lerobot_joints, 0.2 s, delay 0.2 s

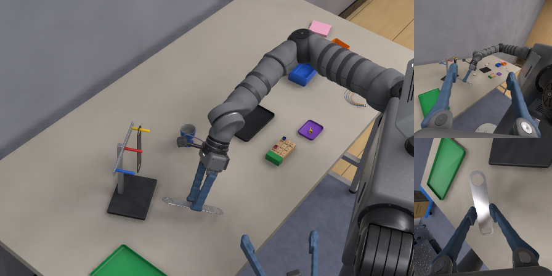R joints 82 36 -100 107 -113 57 29, 503 -14 877, 11 47 -87, 48 -79 -37, 32. L joints -6 31 68 144 -79 108 -51, 245 278 1208, 43 -90 -7, -90 -43 3, 124. Camera 220 1058 2233, 17 -69 -71, -94 -32 8
{"right_j1.pos": 82.5, "right_j2.pos": 36.2, "right_j3.pos": -100.2, "right_j4.pos": 107.3, "right_j5.pos": -112.9, "right_j6.pos": 57.2, "right_j7.pos": 28.8, "right_grip.pos": 26, "left_j1.pos": -5.9, "left_j2.pos": 30.8, "left_j3.pos": 67.5, "left_j4.pos": 143.7, "left_j5.pos": -78.8, "left_j6.pos": 107.7, "left_j7.pos": -51.1, "left_grip.pos": 100}

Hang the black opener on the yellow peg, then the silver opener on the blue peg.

{"right_j1.pos": 69.7, "right_j2.pos": 46.4, "right_j3.pos": -88.6, "right_j4.pos": 102.1, "right_j5.pos": -89.1, "right_j6.pos": 41.0, "right_j7.pos": -2.9, "right_grip.pos": 25, "left_j1.pos": -5.9, "left_j2.pos": 30.9, "left_j3.pos": 67.5, "left_j4.pos": 143.6, "left_j5.pos": -78.8, "left_j6.pos": 107.7, "left_j7.pos": -51.1, "left_grip.pos": 100}
